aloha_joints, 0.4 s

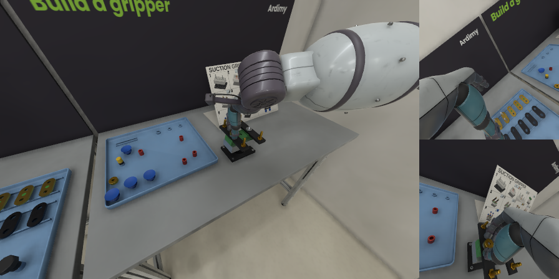R joints 145 59 -107 138 61 -88 97, 604 -210 125, 3 -2 -100, 95 -32 4, 23, tips 19 37 153, 34 80 154, 9 80 154. L joints 45 81 37 115 88 -104 21, 505 548 357, 0 0 -100, -100 0 0, 119, tips 21 14 152, 30 -130 154, 6 -130 154. Torso joints 364. Base. Head -15 42. Camera 238 -21 441, 72 -19 -67, -26 -97 0
[0.777, 1.422, 0.644, 2.016, 1.538, -1.815, 0.365, 1.00, 0.021, 0.014, 0.152, 0.030, -0.130, 0.154, 0.006, -0.130, 0.154, 2.539, 1.038, -1.869, 2.404, 1.069, -1.542, 1.696, 0.19, 0.019, 0.037, 0.153, 0.034, 0.080, 0.154, 0.009, 0.080, 0.154, 0.364, 0.000, 0.000, 0.000, -0.260, 0.728]

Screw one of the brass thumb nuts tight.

[0.776, 1.423, 0.642, 2.015, 1.536, -1.814, 0.364, 1.00, 0.021, 0.014, 0.152, 0.030, -0.130, 0.154, 0.006, -0.130, 0.154, 2.539, 1.242, -1.879, 2.359, 1.206, -1.038, 0.879, 0.25, 0.020, 0.032, 0.153, 0.033, 0.083, 0.154, 0.009, 0.082, 0.154, 0.365, 0.000, 0.000, 0.000, -0.258, 0.727]
